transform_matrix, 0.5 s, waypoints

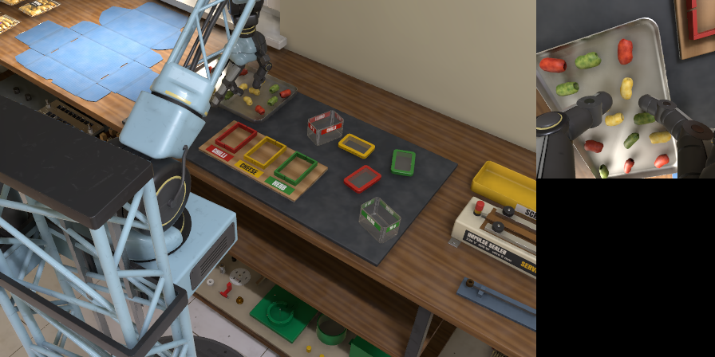R 750 229 79, 2 -1 -100, -90 43 -2, 32, tips 0 -29 176, 30 124 157, 0 27 178, -30 124 157. Base. Camera -445 -563 1119, 61 37 -70, 52 -86 0
matrix: -0.434 -0.901 0.018 0.750 -0.901 0.434 -0.010 0.229 0.002 -0.020 -1.000 0.079; gripper: 0.032; thumb: 0.000 -0.029 0.176; index: 0.030 0.124 0.157; middle: 0.000 0.027 0.178; ring: -0.030 0.124 0.157
base: 0.000 0.000 0.000

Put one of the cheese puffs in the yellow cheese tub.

matrix: -0.485 -0.874 0.017 0.750 -0.875 0.485 -0.011 0.230 0.001 -0.020 -1.000 0.035; gripper: 0.033; index: 0.030 0.125 0.156; ring: -0.030 0.125 0.156
